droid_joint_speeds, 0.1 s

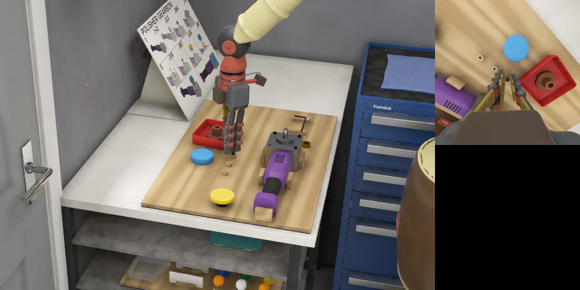R joints 7 25 29 83 0 43 -47, 643 -78 55, 0 0 -100, 64 -77 0, 13. Torso joints 258. Base. Camera 385 1549 943, 15 -87 -48, -98 -19 2

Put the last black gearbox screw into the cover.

[0.01, 0.07, 0.05, -0.01, 0.00, -0.12, -0.01, 0.90, 0.000, 0.000, 0.000, 0.00]
